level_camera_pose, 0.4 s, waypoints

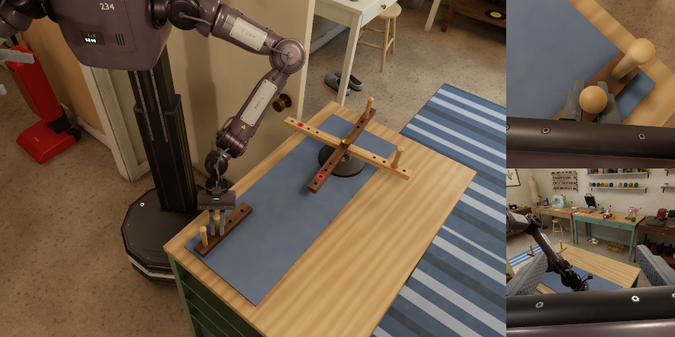R -500 495 713, 99 7 -9, -9 -5 -99, 110. L -107 1033 675, 0 81 -59, -100 0 1, 15. Base. Camera 1087, 0 74 67, 100 0 0
R375624428599507491491495401110 L473758419500581441400500501015 B500500500

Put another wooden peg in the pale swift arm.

R375624428599507491491494401110 L474752420500581441400500501000
